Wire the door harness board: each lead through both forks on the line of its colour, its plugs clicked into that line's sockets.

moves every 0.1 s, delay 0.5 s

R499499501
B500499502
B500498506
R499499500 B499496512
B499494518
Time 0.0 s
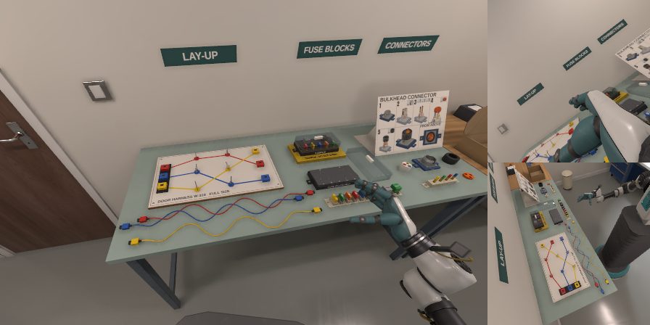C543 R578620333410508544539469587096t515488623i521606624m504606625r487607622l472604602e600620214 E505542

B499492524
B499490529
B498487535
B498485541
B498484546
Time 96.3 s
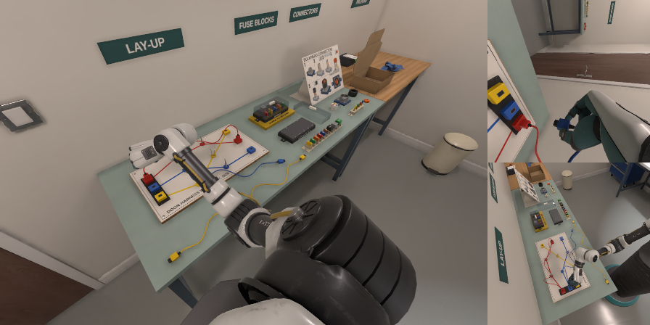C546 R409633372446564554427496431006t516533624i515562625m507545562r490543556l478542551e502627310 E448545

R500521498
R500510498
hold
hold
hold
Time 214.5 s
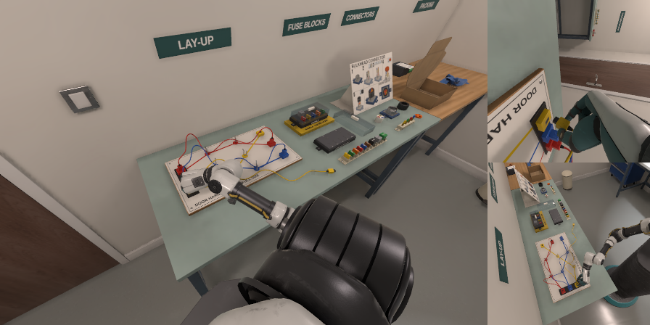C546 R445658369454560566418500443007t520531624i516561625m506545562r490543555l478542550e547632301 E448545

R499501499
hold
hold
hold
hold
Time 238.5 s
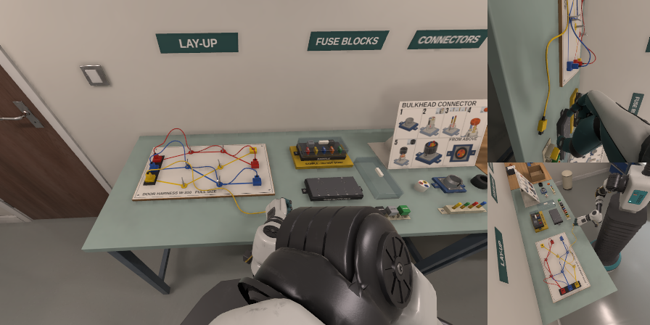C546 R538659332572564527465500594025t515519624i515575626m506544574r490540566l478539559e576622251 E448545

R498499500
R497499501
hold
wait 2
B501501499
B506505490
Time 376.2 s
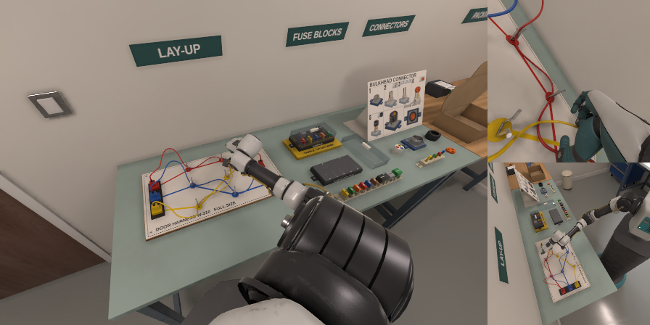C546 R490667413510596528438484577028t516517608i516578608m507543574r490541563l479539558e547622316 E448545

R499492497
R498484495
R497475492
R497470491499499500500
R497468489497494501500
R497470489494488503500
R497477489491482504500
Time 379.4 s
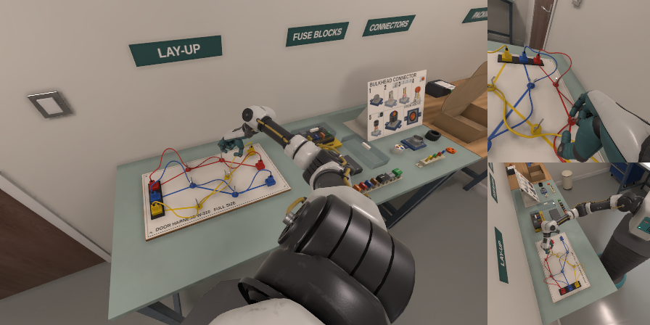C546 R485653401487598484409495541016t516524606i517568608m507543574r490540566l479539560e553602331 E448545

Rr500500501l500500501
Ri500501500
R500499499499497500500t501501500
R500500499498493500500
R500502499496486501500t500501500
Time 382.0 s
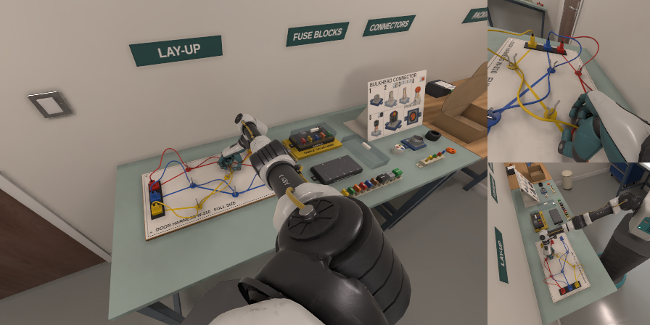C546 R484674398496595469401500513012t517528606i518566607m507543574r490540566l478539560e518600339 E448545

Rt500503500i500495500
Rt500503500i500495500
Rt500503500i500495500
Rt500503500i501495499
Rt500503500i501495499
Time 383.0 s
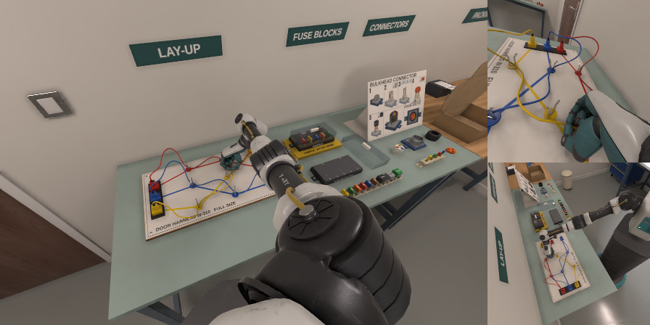C546 R484674398496595469401500513000t517537607i519551608m507543574r490540566l478539560e518600339 E448545

Rt501509495i502491494
Rm500500497r500500497l501500497
R502493498501502500500m500500497r500500497
R502487497501503500500m500500497r500500497l500500498
R503480495501505500500m500500497r500500497l500500498
R502476494501507500500m500500497r500500497l500500498
R500480492500511500500m500500497l500501498
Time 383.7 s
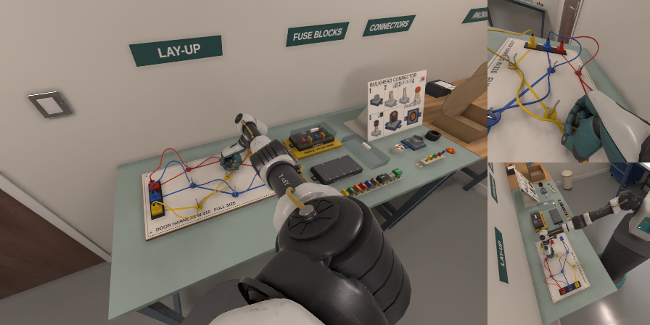C546 R484674398496595469401500513000t517538607i519551609m507543572r490540564l479539557e518600339 E448545

R496487490498514501500m500500497r500501498l500501498
R495493490497514502500m500500497r500501498l500501498
R495496492497511502500m500501498
R497498495498506501500m500501498r499501499l500501499
hold
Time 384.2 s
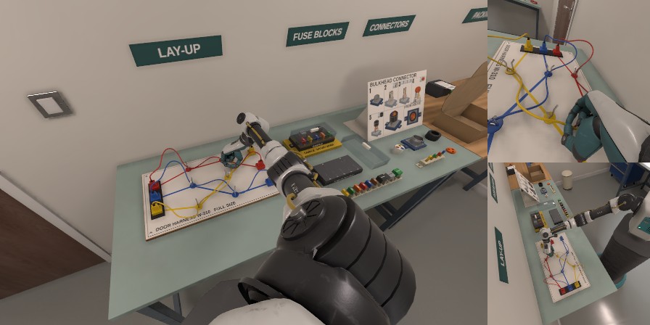C546 R485668398494595471402500520000t517538607i519551609m507544567r490540559l479539554e532607334 E448545

Rr500502499
hold
hold
R500500498501500501500
R500503498503501502500
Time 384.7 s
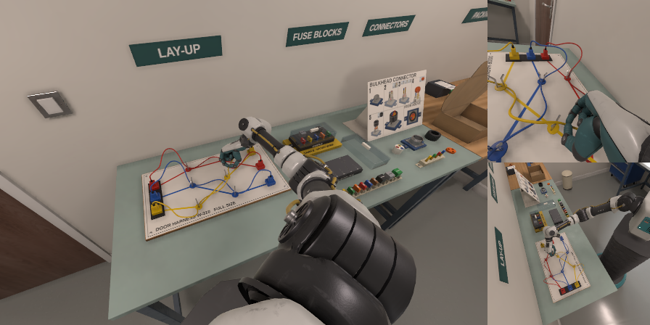C546 R482665394487594469407500538000t517538607i519551609m507544563r490541557l478541551e544609330 E448545

R500506498505501503500
R500508498507500503500
R500509498508500504500
R500509498509501504500
R501509498509501505500
R500509498509501505500
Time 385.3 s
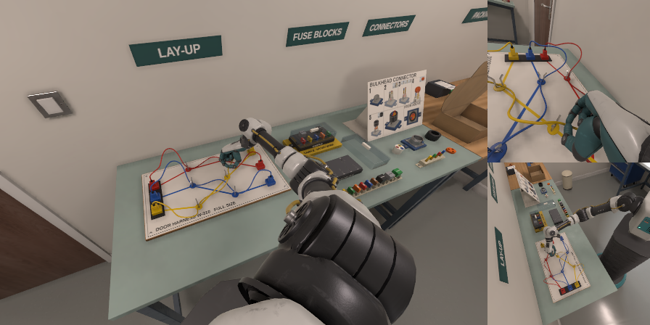C546 R482666394486594470408498538000t517538607i519551609m507545563r490543556l478542551e545609329 E448545

R500507499507501505500
R500505499505501503500
R500502499503501501500
hold
hold
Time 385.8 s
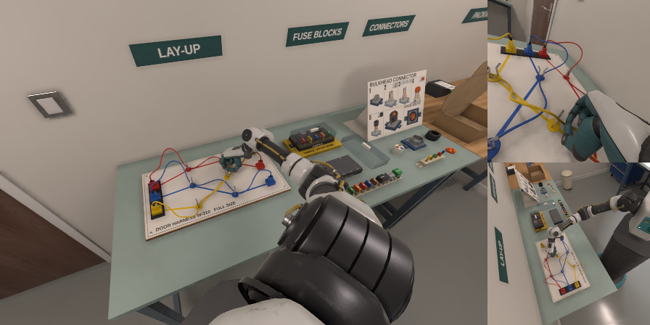C546 R482671395479596483409487538000t517538607i519551609m507545563r490543556l478542551e551610326 E448545

hold
hold
Rt501508495i502492494
Rt501502498i501499497m500500502r500499502l500499501
Rt500491500i499513499m499499507r500499504l500499503
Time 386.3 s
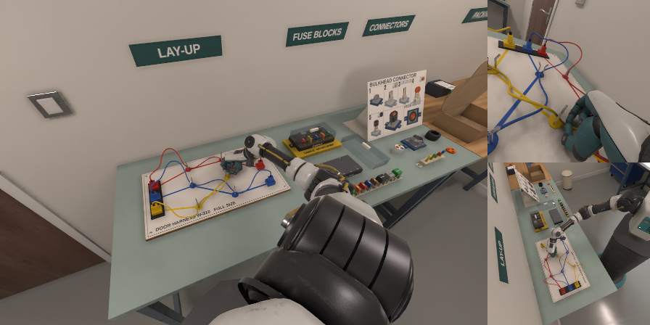C546 R482674395474596491410480538000t517538607i519551609m507545563r490543556l478542551e553611324 E448545

Rt499483499i497523499r499499506l501498507
Rt499483501i497521501m500499508r500499504
Rt499488501i498512500m500500506
Rt500495500r500500502l500500502
Rt499497499r500500502
Rr500500502
Rt500499500r500500502
hold
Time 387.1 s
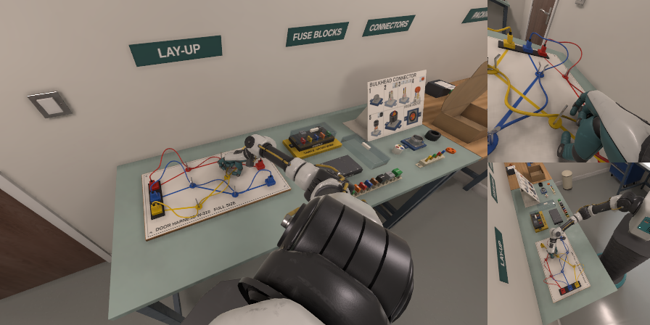C546 R482674395474596491410480538021t517522607i517573608m506543572r490541562l479539558e553611324 E448545

Rr500499501
Rr500499501
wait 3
R499499499
hold
hold
R499493498
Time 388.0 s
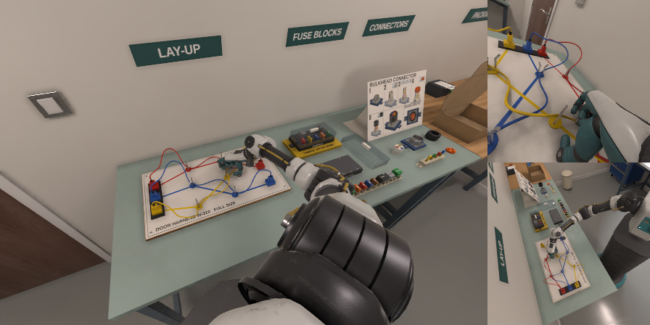C546 R482674395475596491410480538026t516518607i516575608m506544574r490540566l479539559e553611324 E448545

R499485499
R500475499
R500469498
R500465498
R499465499
R499465499
R499466498500499501500
R500471499
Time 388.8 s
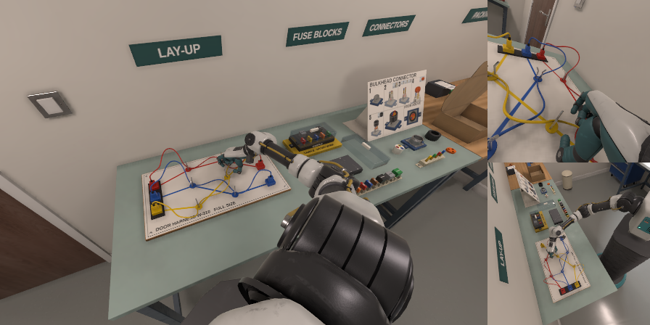C546 R482667395475596491410480538026t516518607i516575608m506544574r490540566l479539559e556609325 E448545

R500478499500500500500
R499487499
hold
hold
hold
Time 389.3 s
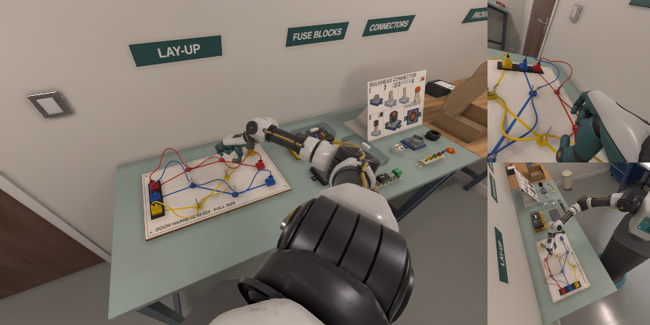C546 R482651395474596491410479538026t516518607i516575608m506544574r490540566l479539559e564596329 E448545

R506494508500502499500t499495503i499506504
R514488519500504498500t499490511i499509510
R524481532500507497500i499509509
R532478540499509497500t499495506
R539476543498511497500
R543477541496512497500
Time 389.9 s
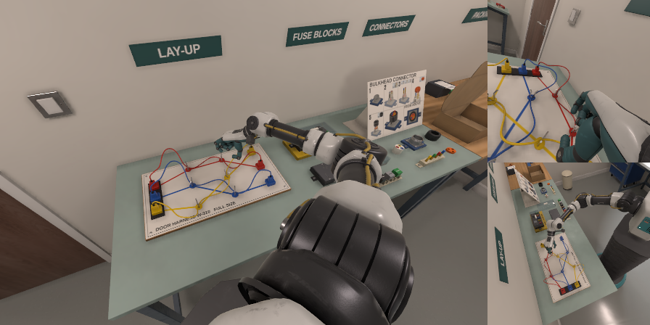C546 R482647395474596491410479538026t516518607i516575608m506544574r490540566l479539559e566590330 E448545

R548479536494513497500
R551482529491513499500
R552487517487513502500
R549491506484512505500
R539497497484510506500
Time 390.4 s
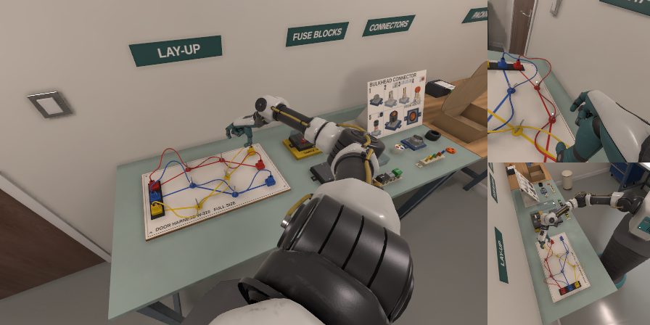C546 R494639411477597492414484549041t515508617i515586618m506544574r490540566l479539559e563586333 E448545

R527501491486507506500
R513503489490504504500
R504501491
R500498494499500500500
hold
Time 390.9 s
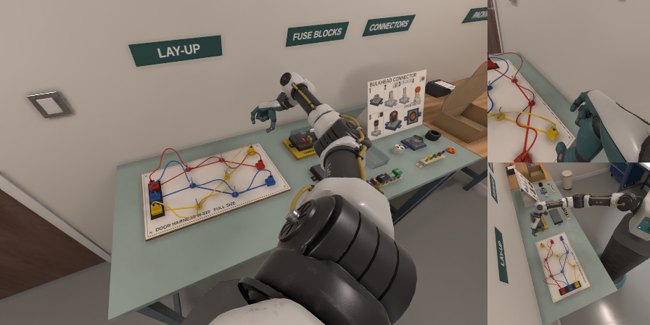C546 R519632424473594480428494569041t515508617i515586618m506544574r490540566l479539559e556583338 E448545

hold
hold
hold
hold
hold
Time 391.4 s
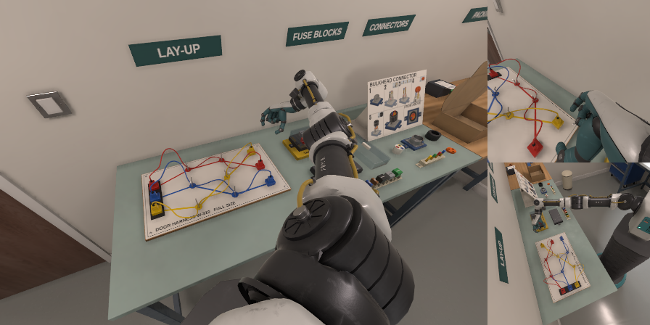C546 R527633422465588468433500574041t515508617i515586618m506544574r490540566l479539559e550581341 E448545

hold
hold
hold
hold
hold
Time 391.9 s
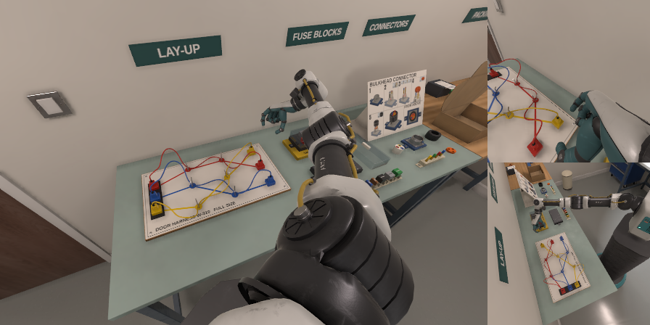C546 R527633422465588468432500574041t515508617i515586618m506544574r490540566l479539559e549581341 E448545

hold
hold
hold
hold
hold
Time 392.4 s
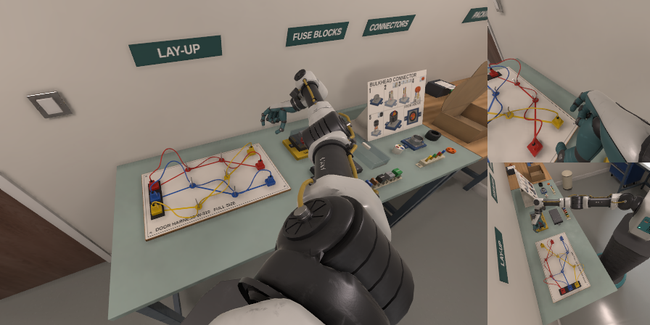C546 R527633422465588468432500574041t515508617i515586618m506544574r490540566l479539559e549581341 E448545

done
